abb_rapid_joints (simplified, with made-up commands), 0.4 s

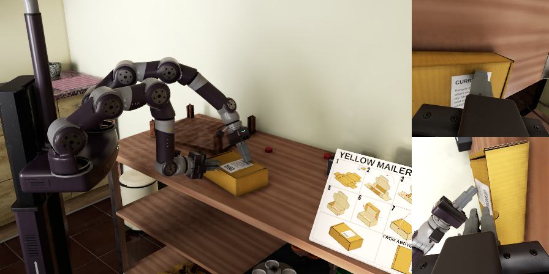R joints -29 57 17 107 -6 -78 90, 519 92 105, 79 55 -25, -21 -14 -97, 8. L joints 7 50 25 58 43 35 -7, 642 173 91, 35 -35 -87, 46 -74 49, 0. Torso joints 767. Base. Camera 538 -1521 845, -3 93 -36, 100 2 -3
T_ROB_R: MoveAbsJ [-29.2,57.5,17.4,107.3,-5.5,-77.8,89.9], v10, fine, tool0;
T_ROB_R: g_MoveTo 8.4;
T_ROB_L: MoveAbsJ [7.0,50.3,25.3,58.0,43.3,34.7,-7.3], v10, fine, tool0;
T_ROB_L: g_MoveTo 0.0;
Set_torso [767.2];
Set_base [0.0,0.0,0.0];

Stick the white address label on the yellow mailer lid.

T_ROB_R: MoveAbsJ [-28.5,51.9,20.5,115.1,-6.1,-83.1,89.3], v150, fine, tool0;
T_ROB_R: g_MoveTo 9.2;
T_ROB_L: MoveAbsJ [2.1,46.0,25.0,65.8,31.7,30.3,5.8], v100, fine, tool0;
Set_base [0.1,0.0,0.0];
